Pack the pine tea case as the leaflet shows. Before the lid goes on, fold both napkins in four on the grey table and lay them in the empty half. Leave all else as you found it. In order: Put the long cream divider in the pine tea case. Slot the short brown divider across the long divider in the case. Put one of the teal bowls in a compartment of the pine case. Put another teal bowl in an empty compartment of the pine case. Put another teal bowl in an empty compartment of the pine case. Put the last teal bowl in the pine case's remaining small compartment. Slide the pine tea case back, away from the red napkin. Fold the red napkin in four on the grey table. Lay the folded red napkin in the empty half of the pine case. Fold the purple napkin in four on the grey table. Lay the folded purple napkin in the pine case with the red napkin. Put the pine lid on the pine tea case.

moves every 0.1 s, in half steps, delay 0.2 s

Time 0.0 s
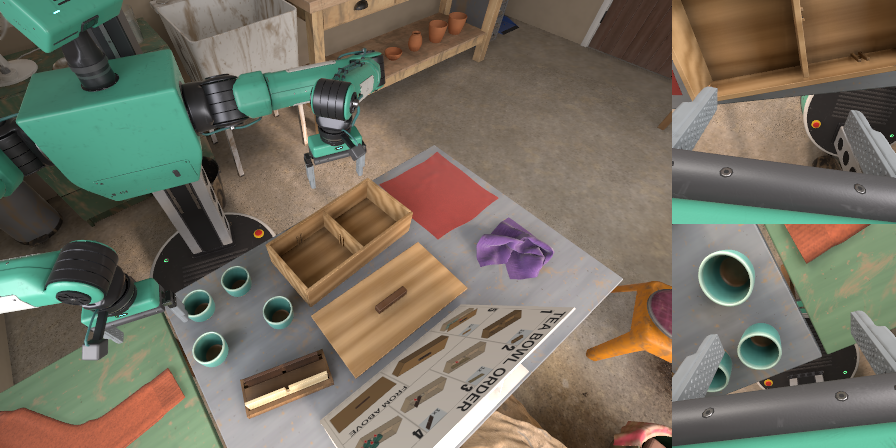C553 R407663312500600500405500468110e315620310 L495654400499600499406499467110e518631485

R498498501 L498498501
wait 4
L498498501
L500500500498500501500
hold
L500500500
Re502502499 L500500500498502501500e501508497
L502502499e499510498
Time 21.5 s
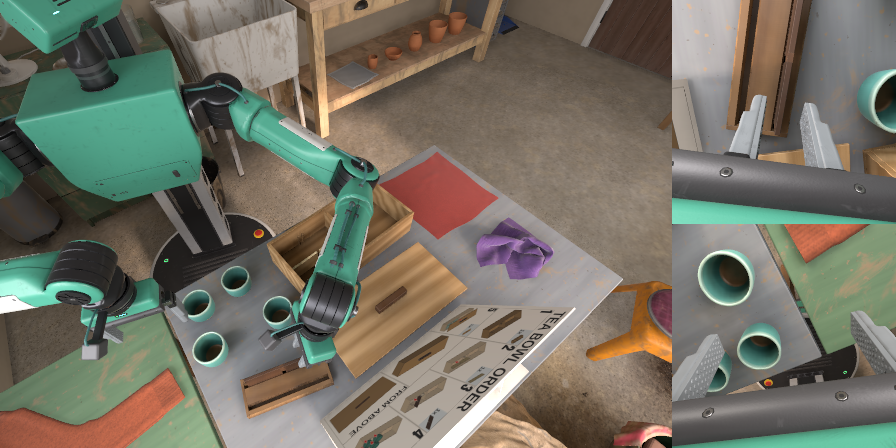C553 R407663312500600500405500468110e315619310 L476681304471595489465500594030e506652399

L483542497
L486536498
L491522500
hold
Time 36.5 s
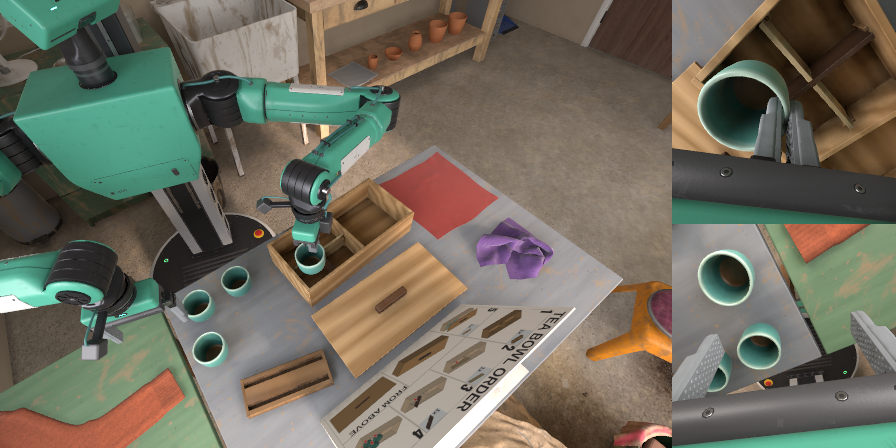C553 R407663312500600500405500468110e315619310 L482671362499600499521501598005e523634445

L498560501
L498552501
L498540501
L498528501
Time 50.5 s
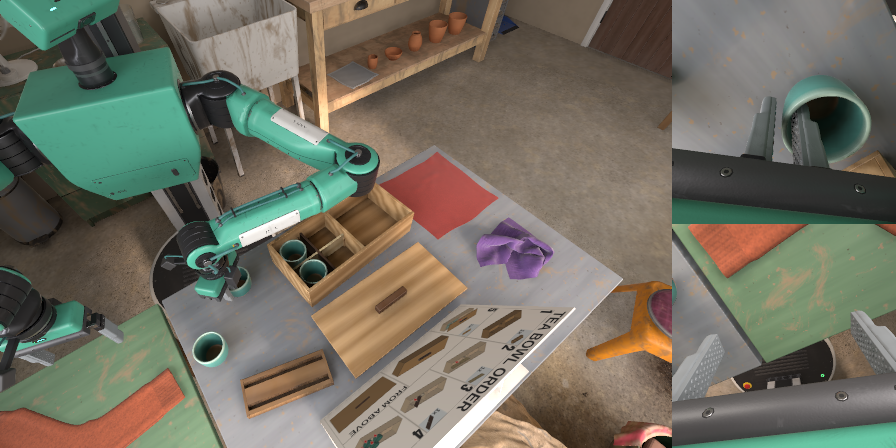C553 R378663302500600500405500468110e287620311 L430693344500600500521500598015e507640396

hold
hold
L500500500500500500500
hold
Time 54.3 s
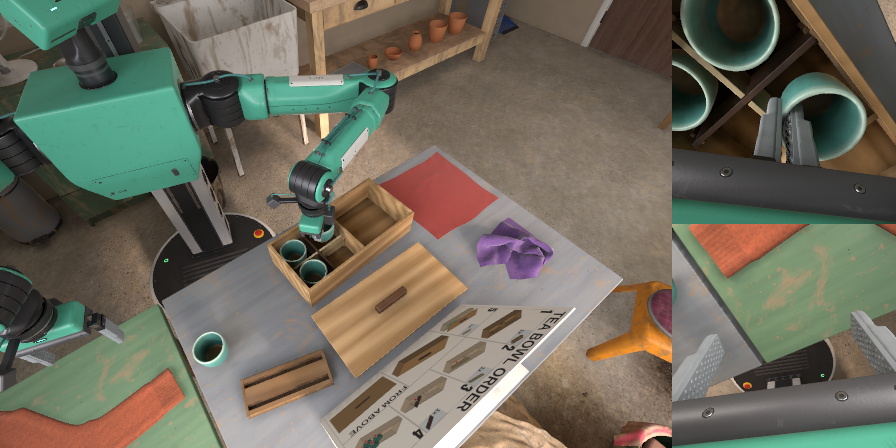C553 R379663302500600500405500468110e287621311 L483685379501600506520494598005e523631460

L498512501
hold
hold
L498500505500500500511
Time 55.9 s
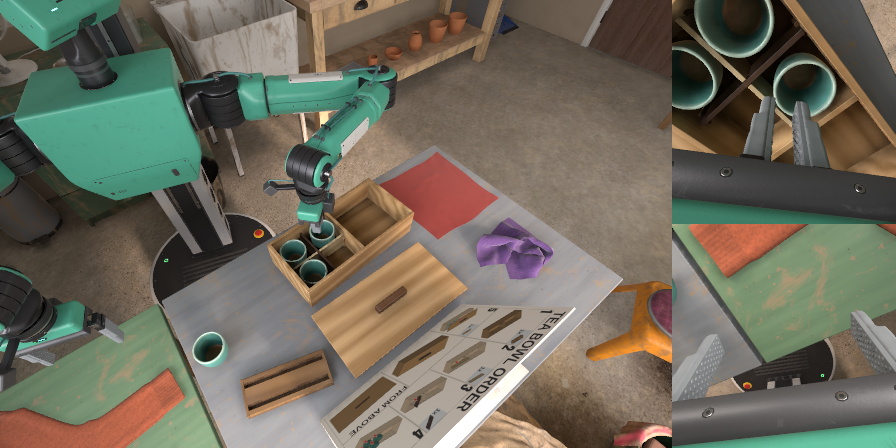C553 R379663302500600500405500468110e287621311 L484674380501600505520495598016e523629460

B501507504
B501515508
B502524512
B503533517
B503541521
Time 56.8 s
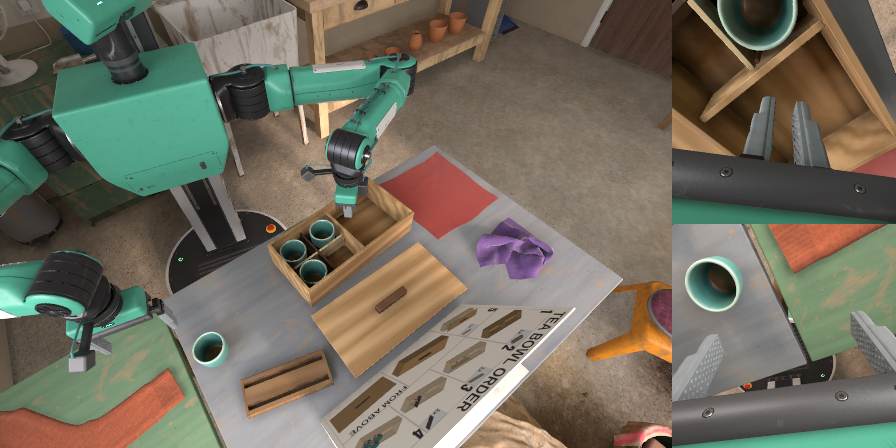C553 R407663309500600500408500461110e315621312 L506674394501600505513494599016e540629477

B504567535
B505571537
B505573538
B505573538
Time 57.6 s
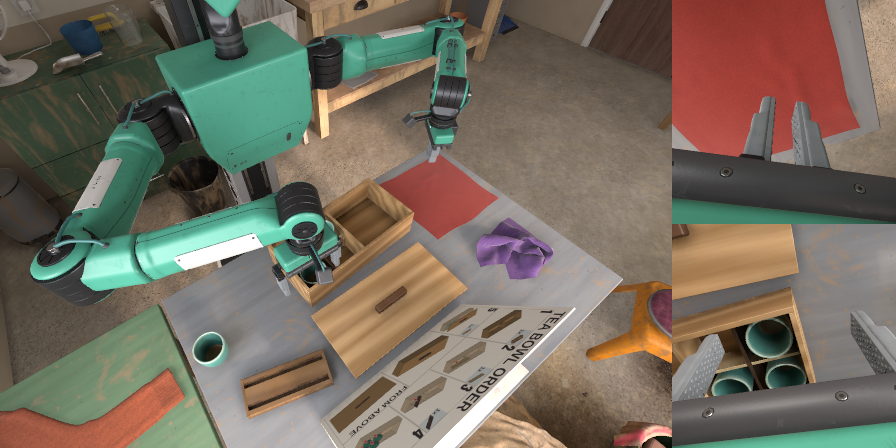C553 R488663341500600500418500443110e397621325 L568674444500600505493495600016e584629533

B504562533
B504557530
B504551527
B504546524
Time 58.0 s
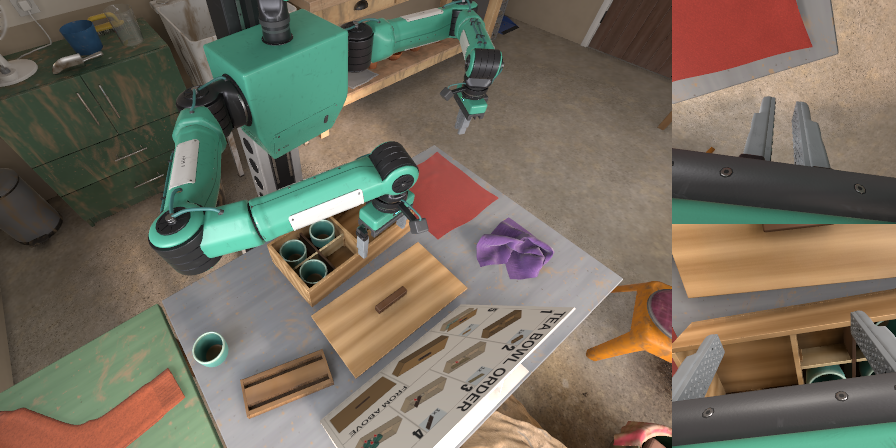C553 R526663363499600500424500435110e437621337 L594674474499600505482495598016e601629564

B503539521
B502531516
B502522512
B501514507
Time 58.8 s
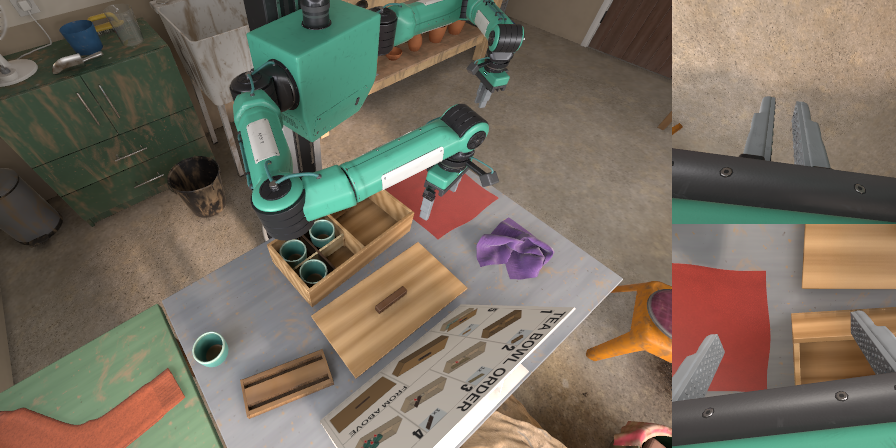C553 R558663387499600500431500428110e472621353 L615674504498600505473495596016e614629593

R429506464500510500489
R404508450500514500500
R400510447500516500494
R399510445500516500500
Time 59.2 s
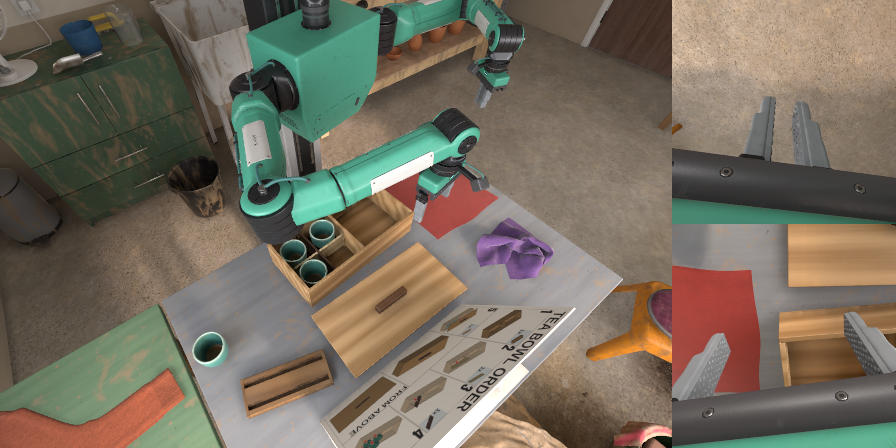C553 R551663383499600500428500430099e465622351 L616674504498600505473495596016e614629594

R401510449500514500494
R402508451500514500500e391508505
R400510447500516500495e390504512
R403510448500516500500
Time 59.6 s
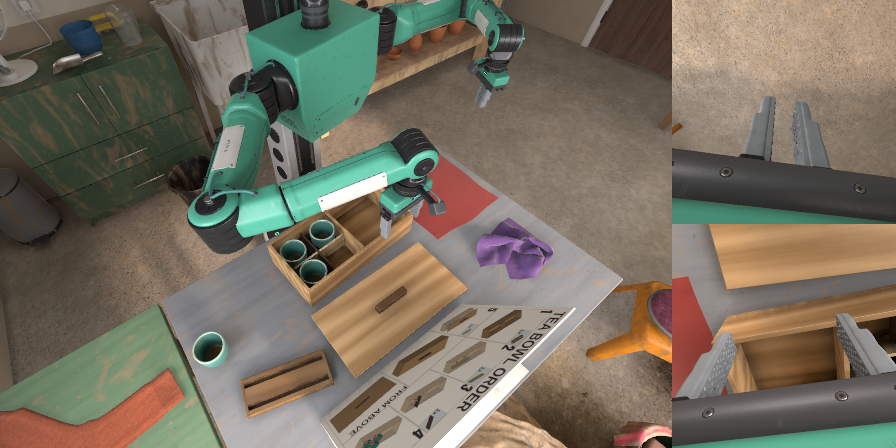C553 R531666372500600500421500439087e442624349 L615674504498600505473495596016e614629594

R403510448501516502494
R401508449501516502500
R400510447500516500494
R403510448500514500500
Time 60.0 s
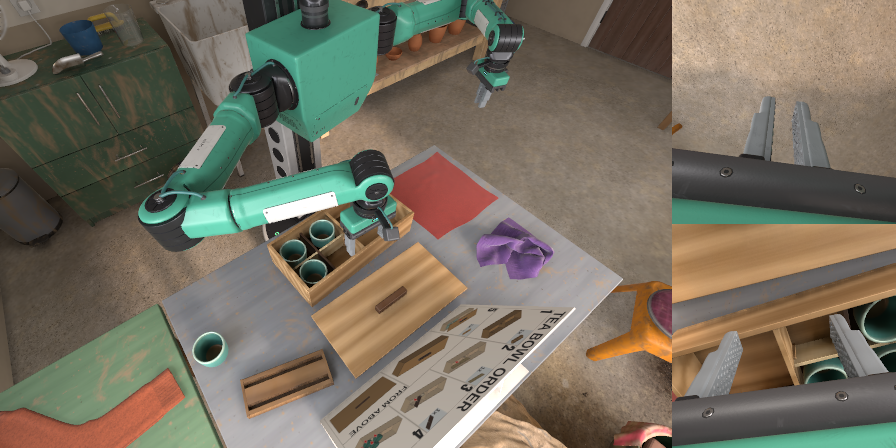C553 R510668360500600500414500448076e419626352 L615674504498600505473495596016e614628594

R401510449500514500494
R404508450500514500500
R403508448498516501494
R403510448498516501500
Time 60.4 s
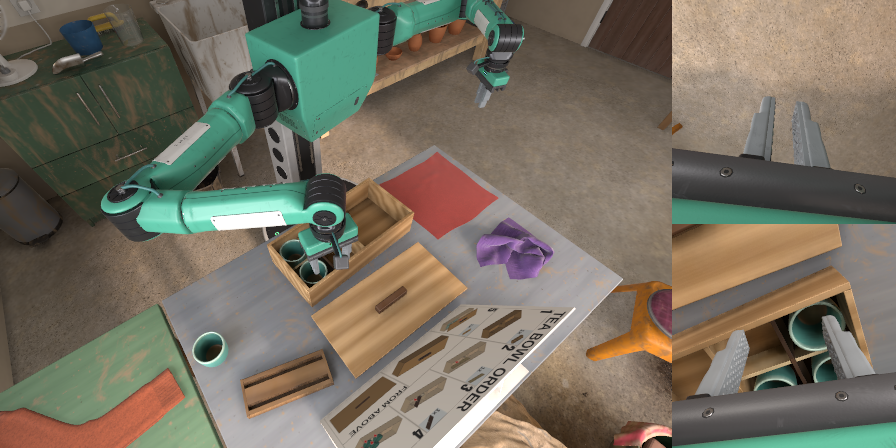C553 R490670349500600501409500458064e398627360 L615674504498600505473495596016e614628594

R404510450500516500494
R403508448500516500500
R401508449500514500495
R403510448500514500500
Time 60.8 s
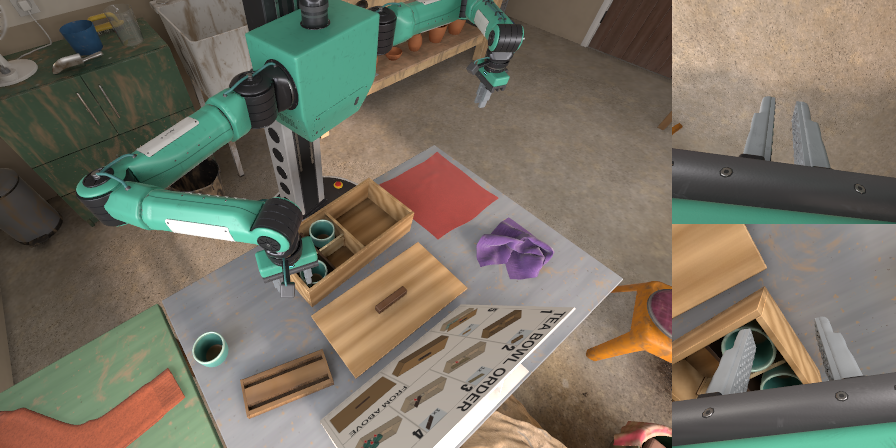C553 R469672337500600500405500469052e383627370 L615674504498600505473495596016e614628594

R404510450498516501494e463502534
R403510448498516501500e467504532
R401508449500516500494e471502528
R403506448500514500500e476500523
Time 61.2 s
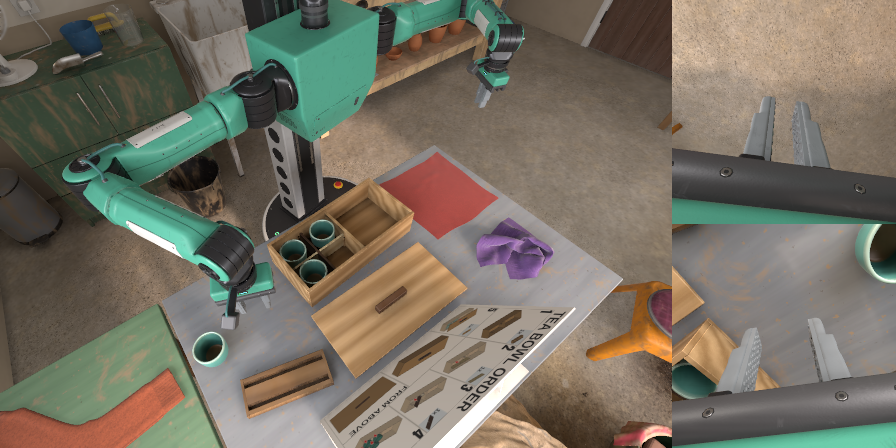C553 R449675326500600501402500479041e373627378 L615674504498600505473495596016e614629594

R403510448498514501495
R409510451498514501500
R419508458500514500500
R449502474
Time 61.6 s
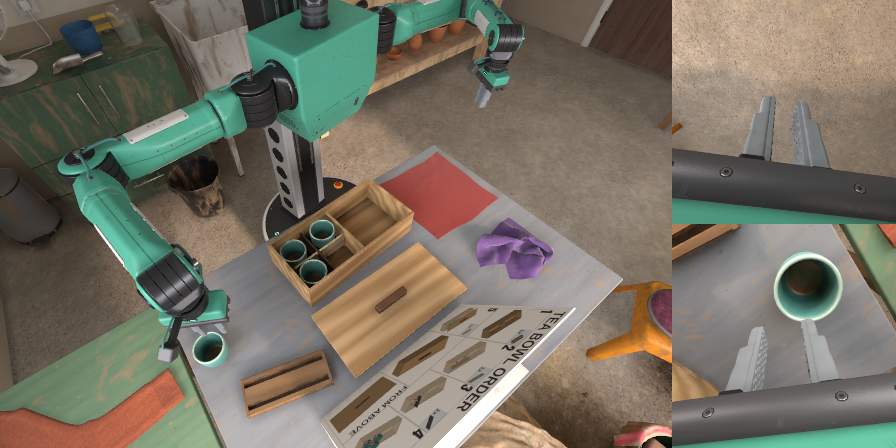C553 R429677314501600500401501490030e367627384 L615674504498600505473495596016e614629594

hold
R501496502498500501500
hold
R499498503
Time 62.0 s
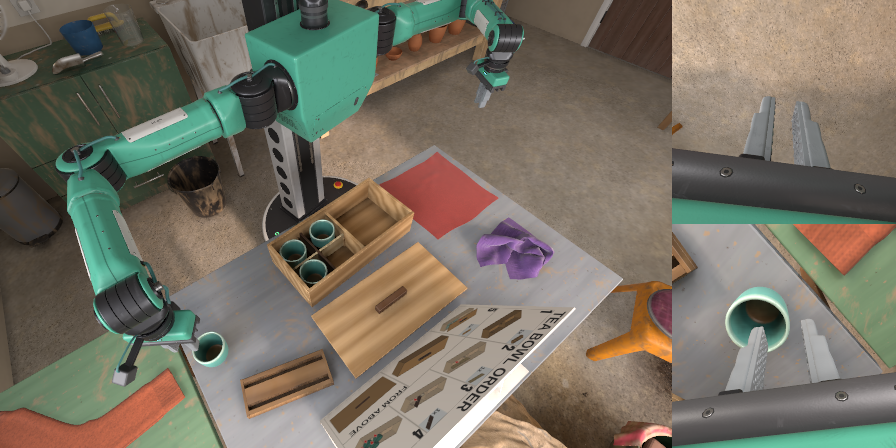C553 R417678308501600501400501496030e366627385 L615674504498600505473495596016e614629594

hold
R498510505
R498530510
R496546511
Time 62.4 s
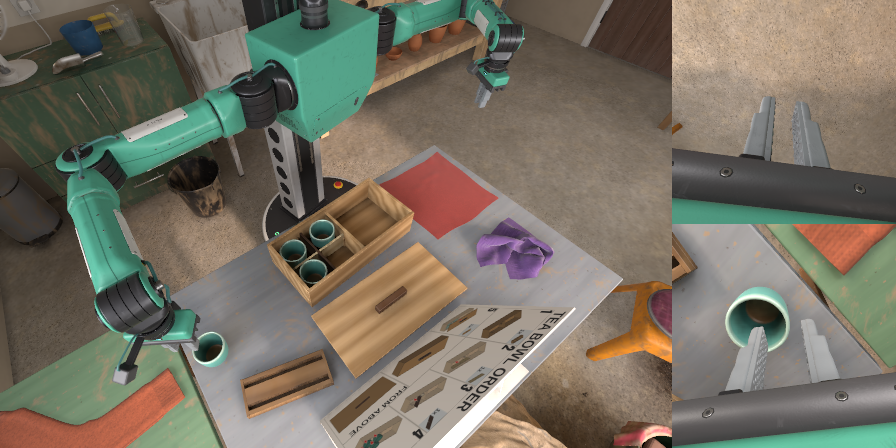C553 R417678308500600500400500496030e366627386 L615674504498600505473495596016e614629594

R497550508498500501500
R498546505
R499542503
R501530502
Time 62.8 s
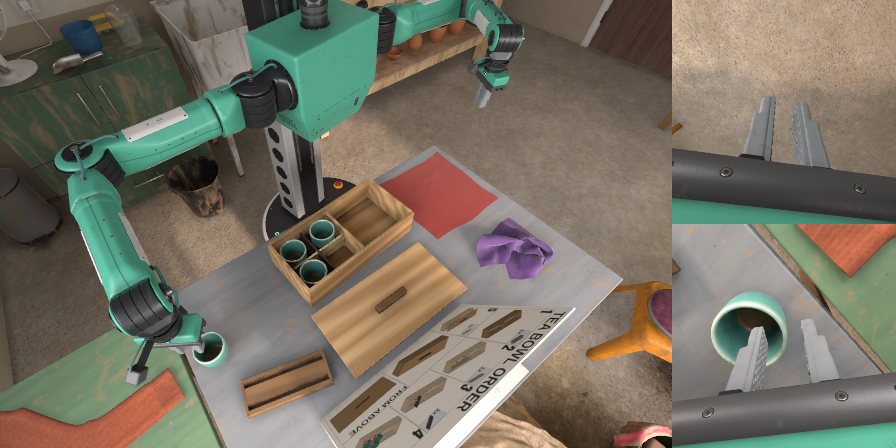C553 R417688309500600500400500496030e365626387 L615674504498600505473495596016e614629594

R499516503
hold
hold
R501496502500500500485
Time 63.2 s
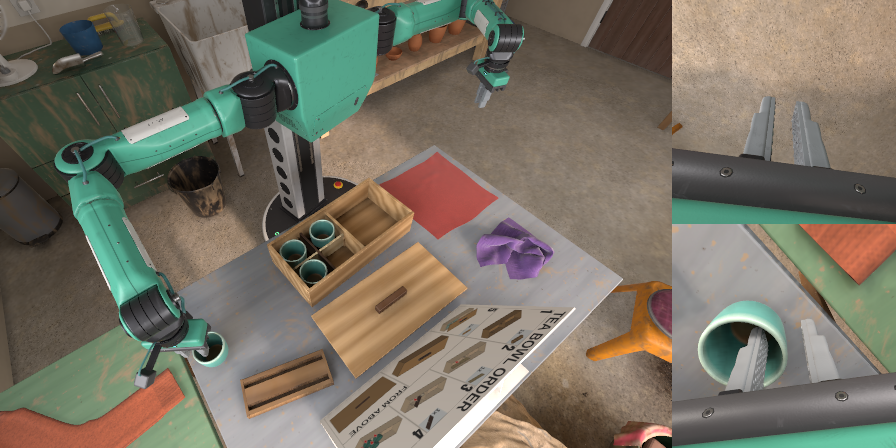C553 R417694309500600500400500496030e366626386 L615674504498600505473495596016e614629594

hold
hold
hold
R498498501500500500485
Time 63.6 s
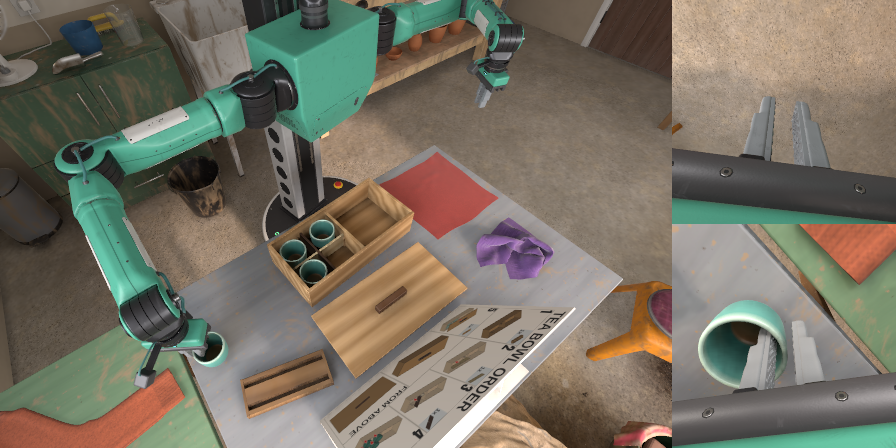C553 R417694309500600500400500496015e366626386 L615674504498600505473495596016e614629594

hold
hold
hold
hold
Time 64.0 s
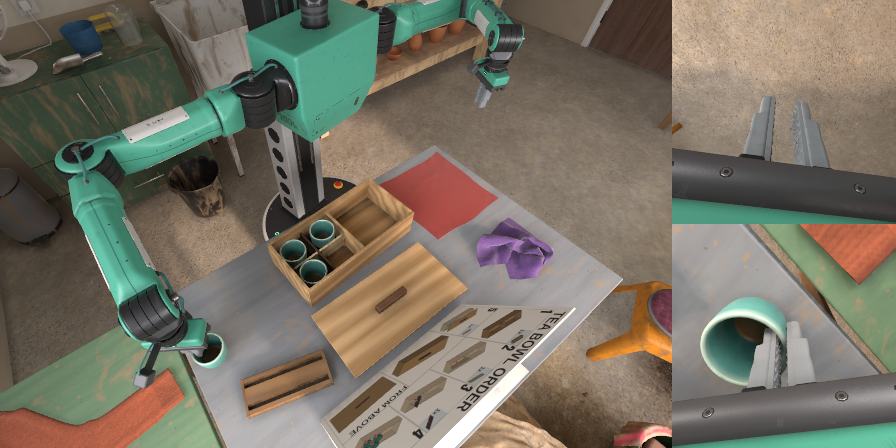C553 R417693309500600500400500496006e366626386 L615674504498600505473495596016e614629594

hold
R499472503e499506498
R499438503e497508504
R501408502e498506501
R504400507
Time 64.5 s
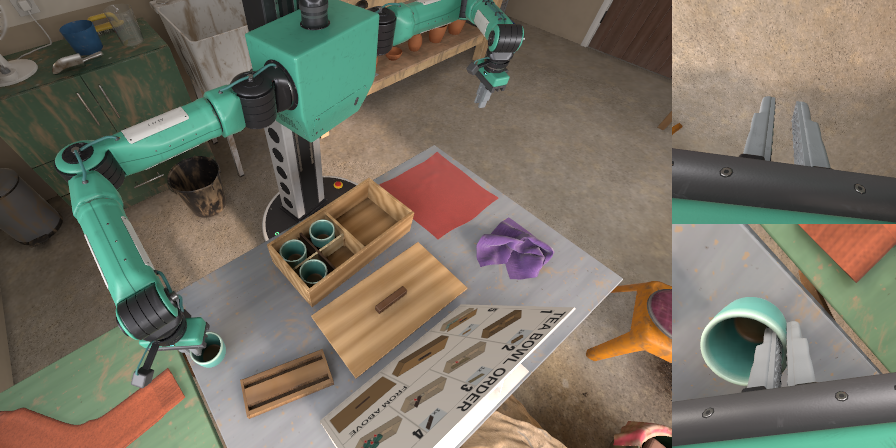C553 R417690309500600500400500496006e365626387 L615674504498600505473495596016e614629594

R525406523
R547426541
R568458556
R579484564
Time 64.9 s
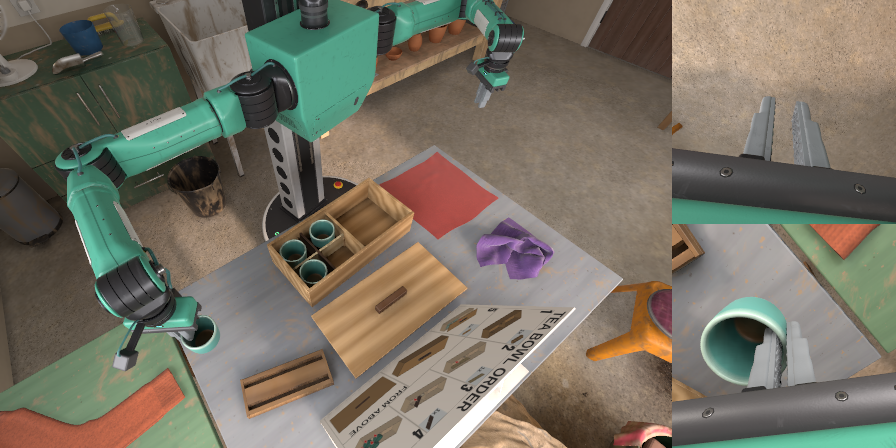C553 R420671312500600500400500496006e365627387 L615674504498600505473495596016e614629594

R583498568
R584502570
R584502570
R583502568
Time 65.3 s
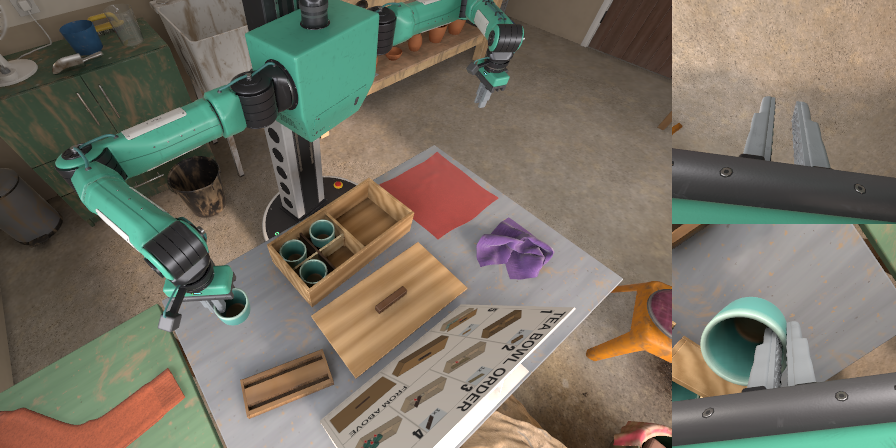C553 R436668325499600499400499496006e366627386 L615674504498600505473495596016e614629594

R583500568
R580500567502498499500
R583500568
R583502568
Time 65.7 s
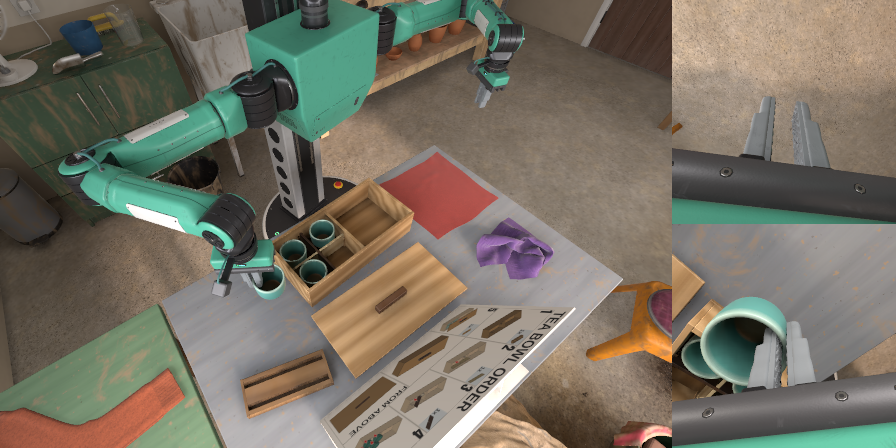C553 R454668340500600500400500496006e370626381 L615674504498600505473495596016e614629594

R583500568
R583500568500500500500
R582500566e567500447 Le504500498
R579500566e571496449 Le503500496
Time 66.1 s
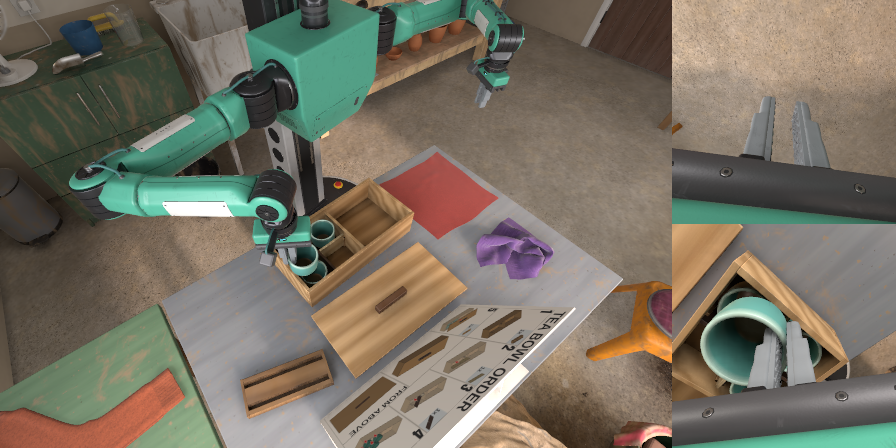C553 R471669354500600500400500495006e379627372 L615674504498600505473495596016e614629594

R572500560e572498455
R562500552e566500463
R538500532
R512498512
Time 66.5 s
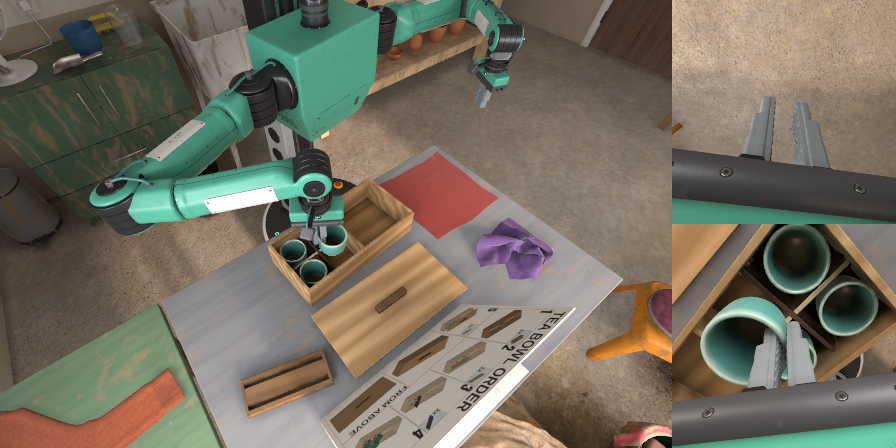C553 R486670366499600500400499495006e394627362 L615674504498600505473495596016e614629594

hold
hold
R504520498499500494500
R509546496500500487500
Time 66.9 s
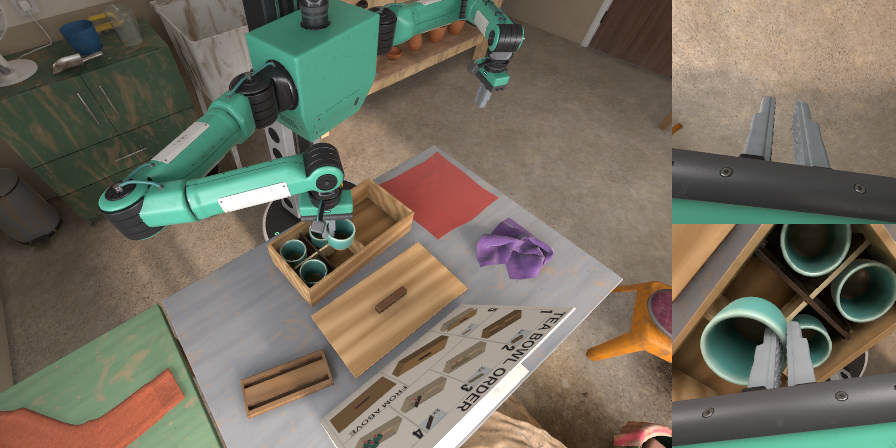C553 R491670370500600500400500495006e399627359 L615674504498600505473495596016e614629594

R505562497
R500566500
R498562501
R498554501
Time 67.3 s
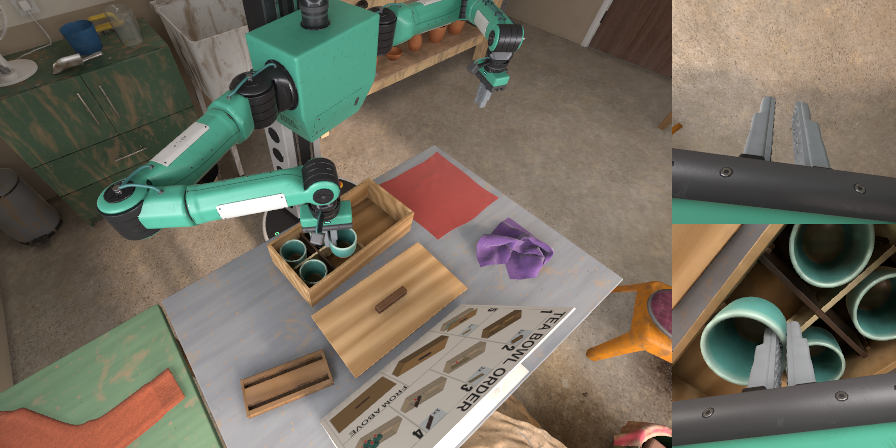C553 R492680369505600500400505495006e397629360 L615674504498600505473495596016e614629594

R498542501
R500530500
R499514503
R499502503
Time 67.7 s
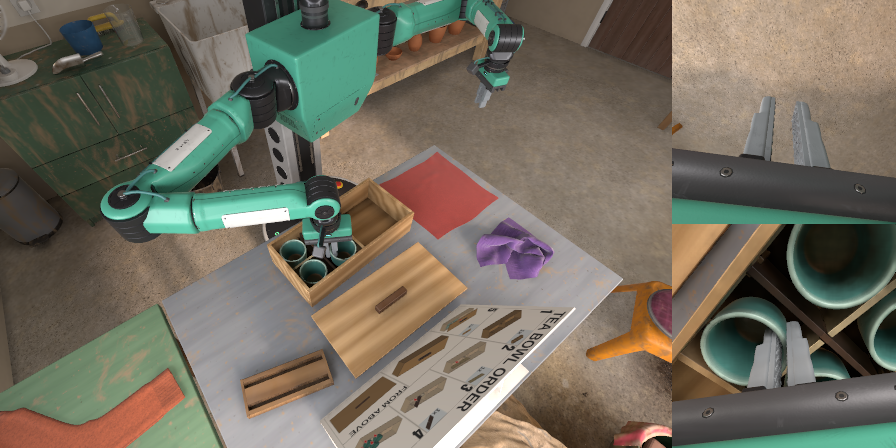C553 R492691369505600500400505495006e396632361 L615674504498600505473495596016e614629594

hold
hold
R501500502500500500510 L475506481497494499503
R504494500 L451516460497488499508
R503468501 L432524444497482499500
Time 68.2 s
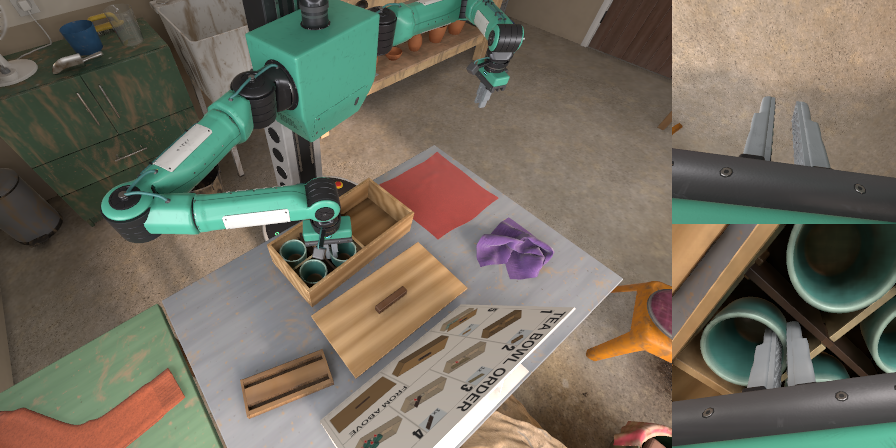C553 R492692369505600500400505495006e396632361 L615674504498600505473495596016e614629594

R502440504 L425526439496480497504e535508431
R508422521500506500500 L420526437495480498500e534510420
R520426539500516500504 L421526436495480498504e533510410
R536456565500526500500e559488471 L421528434495478498500
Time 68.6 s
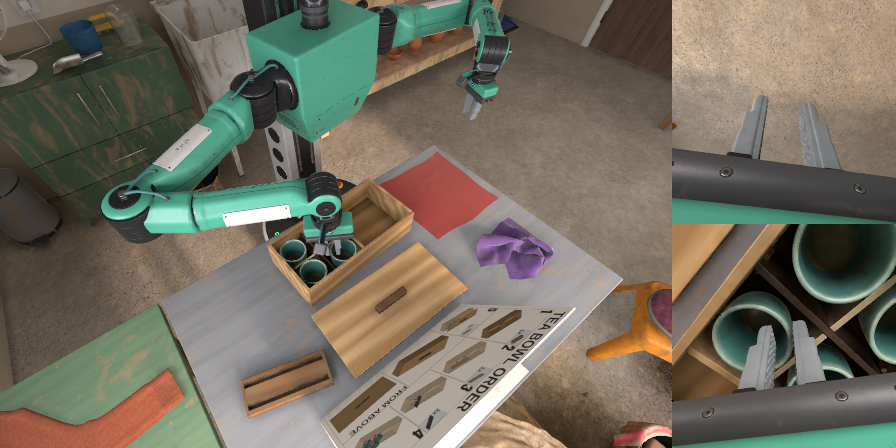C553 R493686369505600500400505495016e397631360 L603679493499600503462497592028e620631583

R548492583501534502500e582498464 L423528435495478498503
R552512590501538502500e599498462 L434522443495482498500
R553516594503538501505e611504467 L443520457497486499500
R554514596502538499500 L465510475
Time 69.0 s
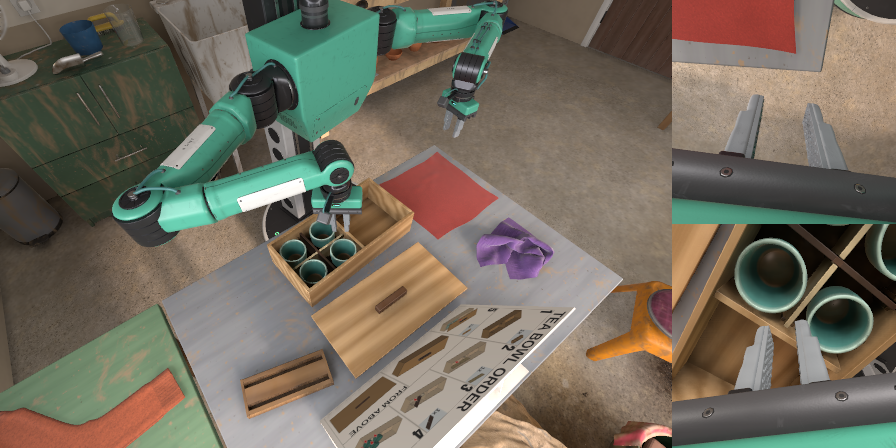C553 R500676381505600499401505512020e408629355 L587684479501600500448500586035e627634563

R553514594500538500503
R553516594501538502500 L499498503498498501500
R553516594503540501500
R553516594502540499500
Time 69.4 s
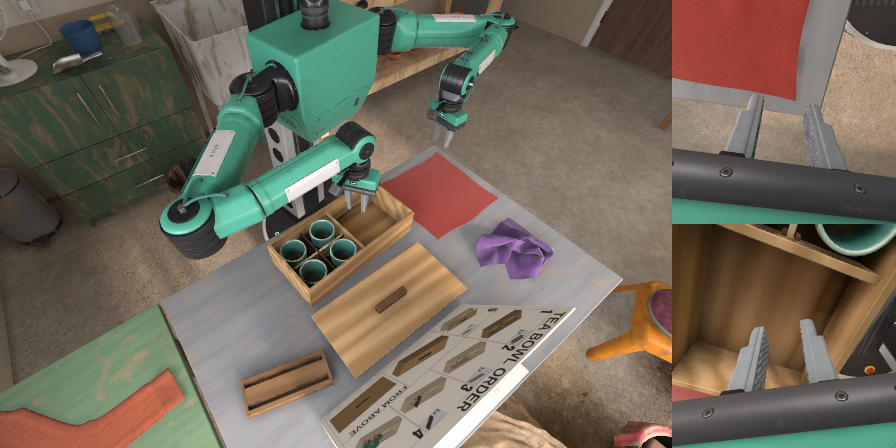C553 R511680401504600498408504539028e433630349 L580687473501600499443501582035e629636552

R552514592502538499505 L500498500
R552514592503538501500e632510524
R552516592502538499500
R549516585500534500500
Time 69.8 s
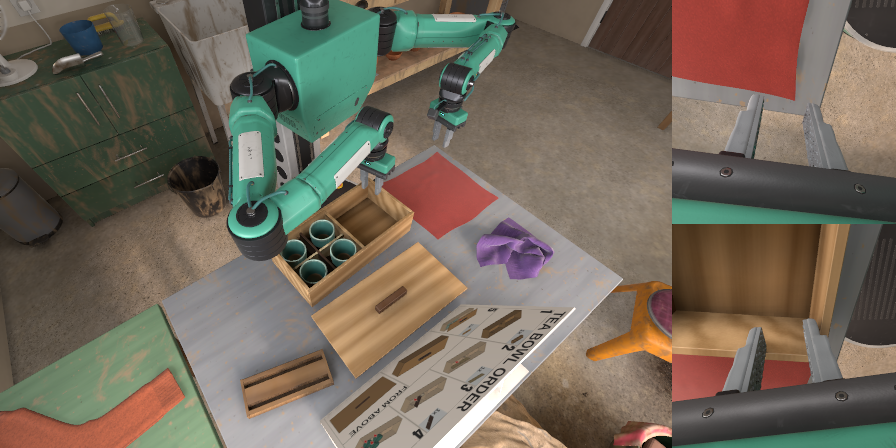C553 R522683421502600498422503563032e462633350 L580687473501600499443502582035e629636552

R541514573502528499500
R525508546502518499500
R508502516502508499503
hold
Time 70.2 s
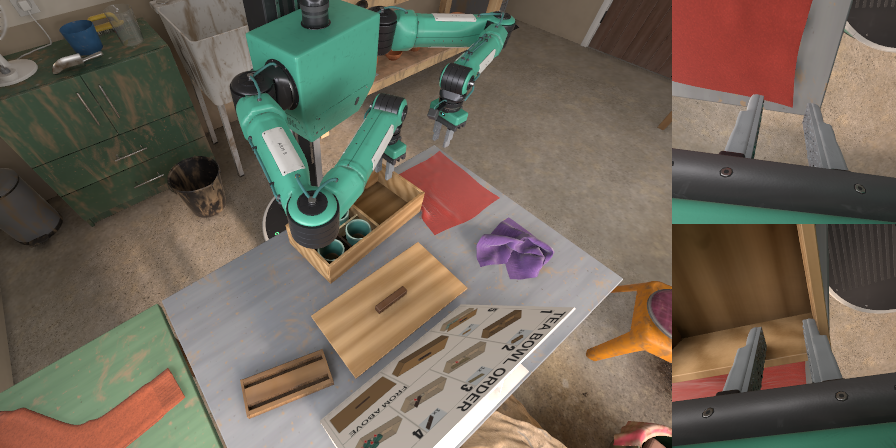C553 R531686437501600498438503578033e487635359 L580687473501600499443502582035e629636552

hold
hold
hold
hold
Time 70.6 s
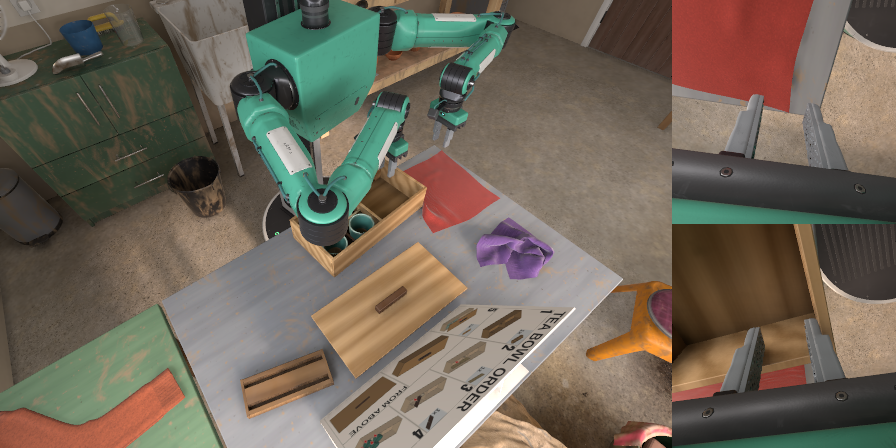C553 R533687441501600499443502582036e489636360 L580687473501600498443502582035e629636552

hold
R496498497
hold
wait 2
R508518512500502500500 L504516503499498498500
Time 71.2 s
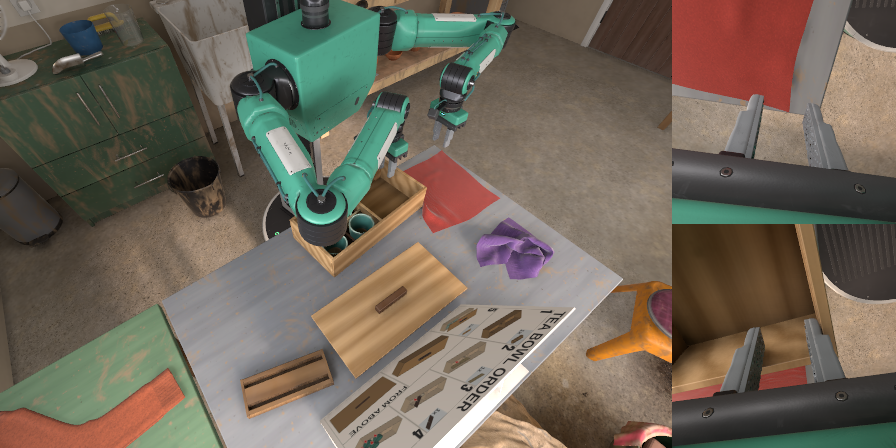C553 R533687440501600499443502582036e488636359 L580687473501600498443502582035e629636552

R518536522500504500500 L509536504501496497500
R527550531500504500500 L513548507502494499500
R528564529498506501500 L513550507500494500500
R519578520 L509544504500494500500
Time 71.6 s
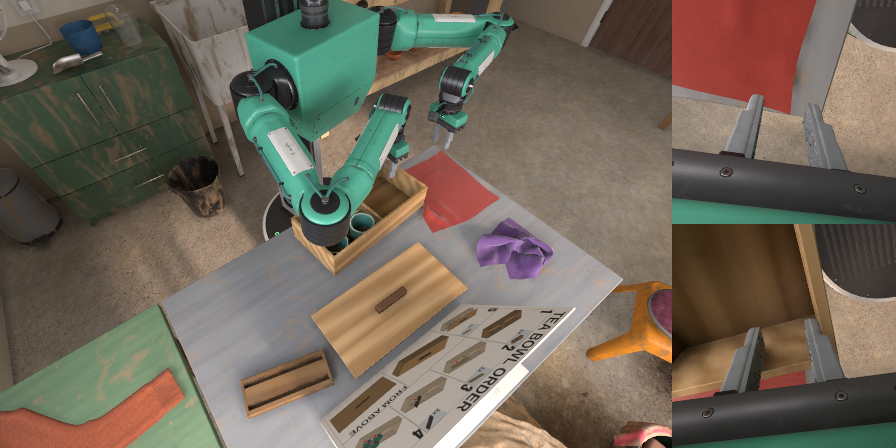C553 R535689442501600499444501583035e491638361 L581691474502600499441502581035e629638553

R499500494499500498500 L497484495500502500500
L492464493500504500500
hold
R496500502
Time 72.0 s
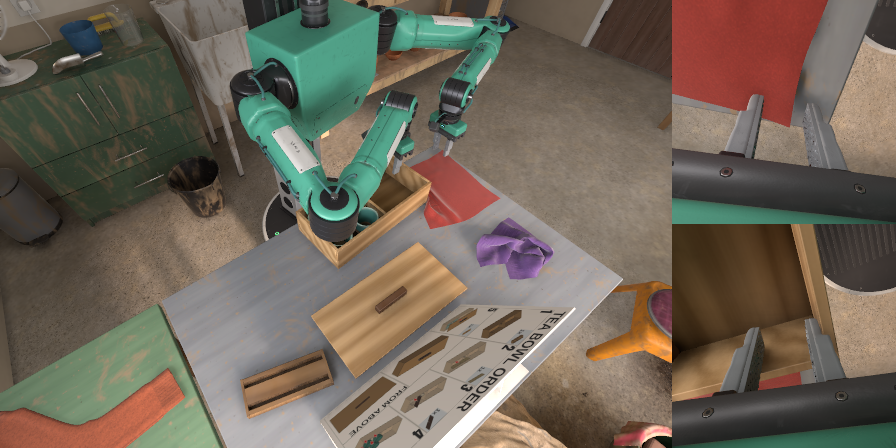C553 R538689446499600502445498583036e494639363 L582697475501600499439502580035e628641555

hold
R498500501 L497498499
R497498499
R496496497500498500503
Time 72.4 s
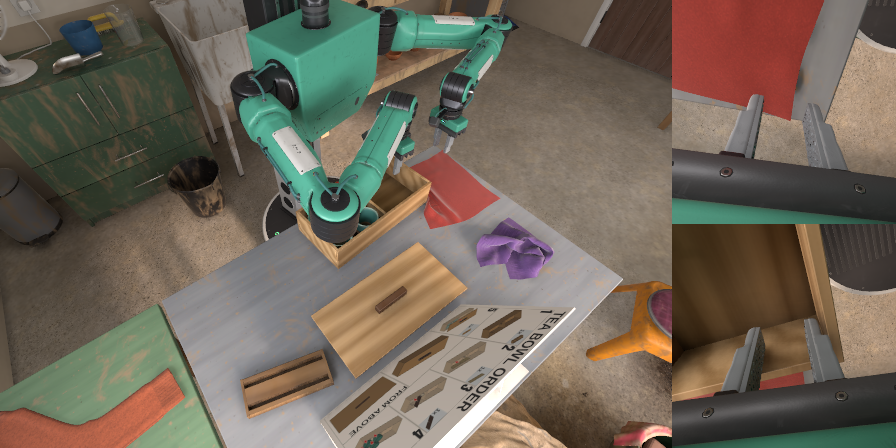C553 R538689445500600501445499583035e495639363 L582694474501600499440502580035e628640555

R492496479497494499500
R486496458497490499519
R474498444497490499500
R464500435500492500518
R460504433500494500500
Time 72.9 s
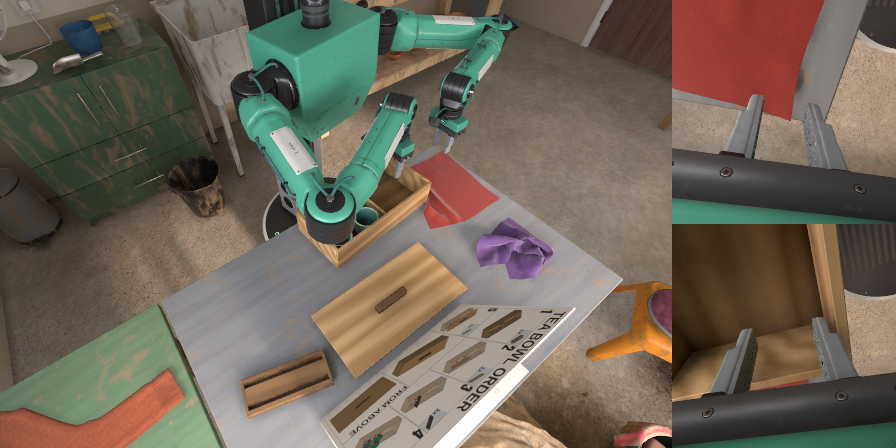C553 R537689441500600500441500581057e491638361 L582694474501600499440502580035e628640554

R457504432500494500518
R458504434500494500500
R459504435500496500507
R465504444500496500500e421490485
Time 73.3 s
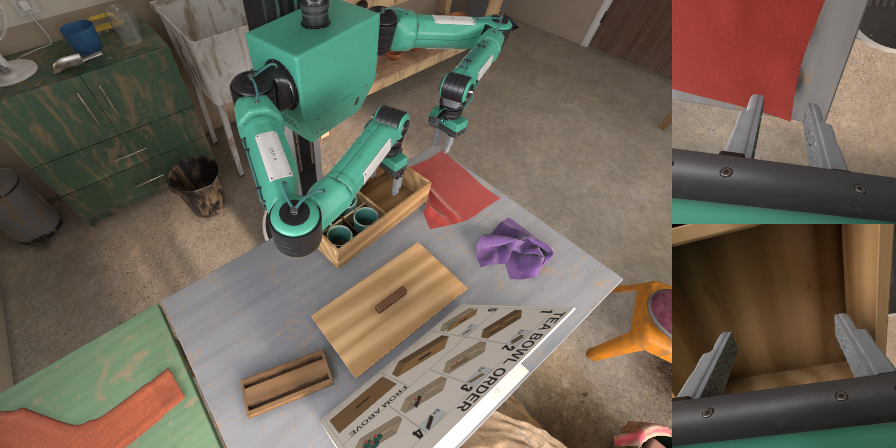C553 R530689427500600500437500578093e473637354 L582694474501600499440502580035e628640554

R473502455
R480500465
R482500469
R479498466
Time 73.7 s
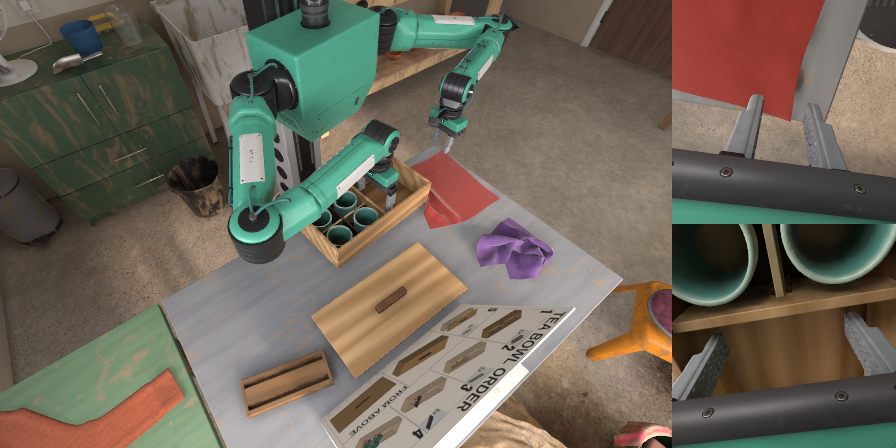C553 R523690415500600500435500576100e456636350 L582694474501600499440502580035e628639554

R474498461
R471498459
R470500457
R472500456
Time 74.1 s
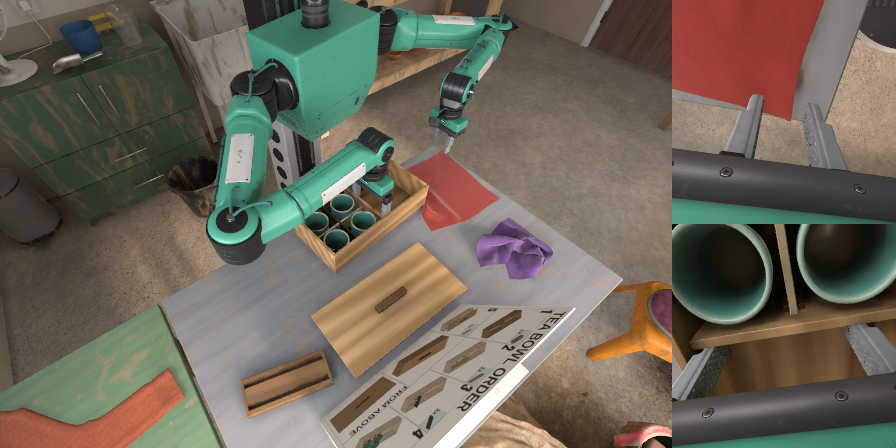C553 R520690408500600500435500576100e446635349 L582694474501600499440502580035e628640554

R472500456
R472498456
R472498456
R472498456
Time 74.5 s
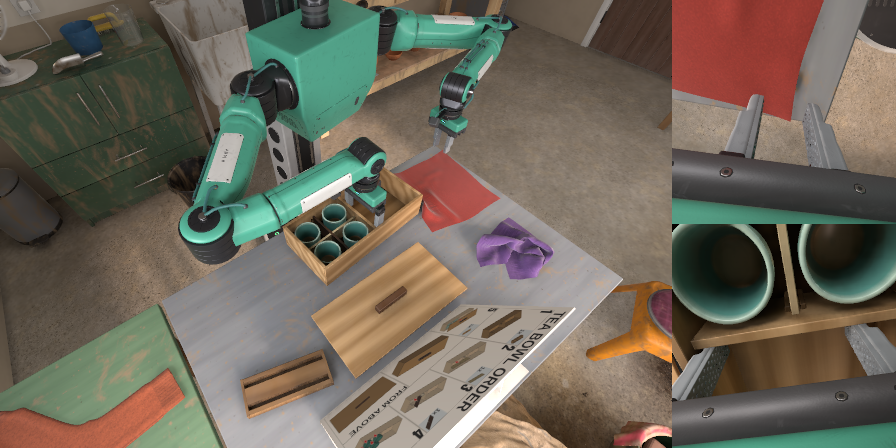C553 R513690398500600500435500576100e434635349 L582694474501600499440502580035e628640554

R471498459
R471500459500502500500e454488511
R473500460
R481498471
